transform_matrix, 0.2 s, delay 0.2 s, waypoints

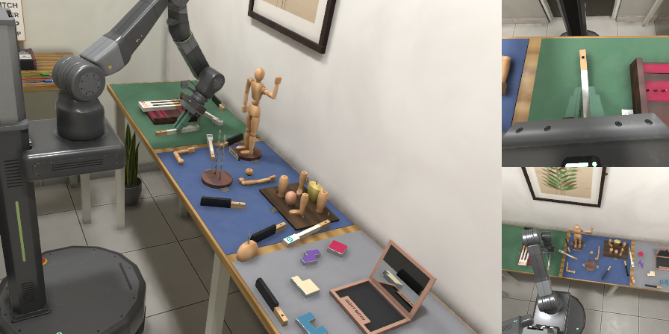R 441 107 28, -60 -5 -80, -9 100 0, 11. Base. Camera -211 -1418 799, 48 73 -48, 86 -49 13
matrix: -0.795 -0.086 -0.600 0.441 -0.067 0.996 -0.055 0.107 0.603 -0.003 -0.798 0.028; gripper: 0.011
base: 0.000 0.000 0.000

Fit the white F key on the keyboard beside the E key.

matrix: -0.796 -0.093 -0.598 0.441 -0.074 0.996 -0.056 0.106 0.601 -0.001 -0.800 0.037; gripper: 0.000
